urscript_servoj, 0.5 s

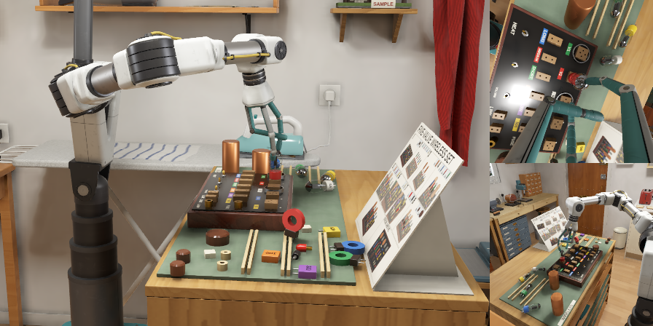R joints 116 47 -103 104 -76 75 -116, 531 -91 153, 17 21 -96, 98 -17 14, 71, tips 0 53 155, 34 20 201, -29 17 200. Torso joints 313. Base. Camera 619 -1800 527, -9 97 -23, 100 9 1
servoj([2.0313, 0.8172, -1.7926, 1.8113, -1.3194, 1.3013, -2.0182])
rq_move(151)
set_thumb([0.000, 0.053, 0.155])
set_index([0.034, 0.020, 0.201])
set_middle([-0.029, 0.017, 0.200])
set_torso([0.313])
set_base([0.000, 0.000, 0.0000])

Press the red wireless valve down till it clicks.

servoj([2.0487, 0.8050, -1.7876, 1.7866, -1.2911, 1.3525, -2.0216])
rq_move(185)
set_thumb([0.000, 0.054, 0.155])
set_index([0.004, 0.003, 0.193])
set_base([0.000, 0.000, -0.0001])
